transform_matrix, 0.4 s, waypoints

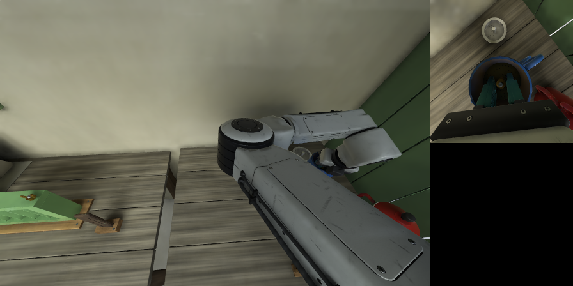R 728 -271 169, 29 -19 -94, -56 -83 0, 26. Base. Head -10 50. Camera 518 182 653, 63 -11 -77, -17 -98 0
matrix: 0.778 -0.558 0.290 0.728 -0.522 -0.830 -0.195 -0.271 0.349 0.000 -0.937 0.169; gripper: 0.026
base: 0.000 0.000 0.000
head: -0.174 0.873

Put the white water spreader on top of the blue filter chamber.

matrix: 0.780 -0.554 0.291 0.732 -0.519 -0.833 -0.194 -0.273 0.350 0.001 -0.937 0.228
